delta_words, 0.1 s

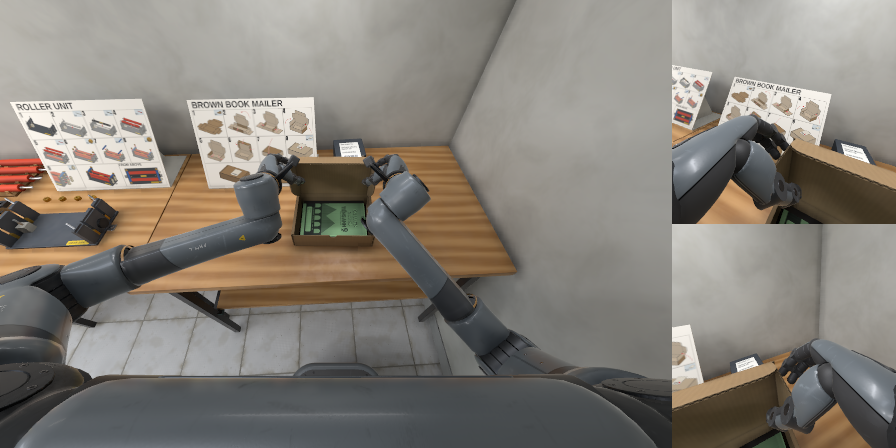R 104 440 489, -45 72 52, 66 -13 74, 46, tips 17 16 124, 26 78 124, 6 78 125, -15 78 121. L -118 439 491, 47 71 53, 66 12 -75, 48, tips 16 -15 124, 27 -81 125, 6 -79 125, -15 -78 121. Base. Head 0 54. Camera 646, 0 81 59, 100 0 0

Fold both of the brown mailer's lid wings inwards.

R right 13 up 7 near 5 tipnear 1 ccw 9 tipright 1 close 3t500500500i499492500m500501500r500500499 L left 12 up 6 near 4 tipnear 1 cw 10 tipleft 1 close 4t500500500i500507500m500500500r500500500 B500500500
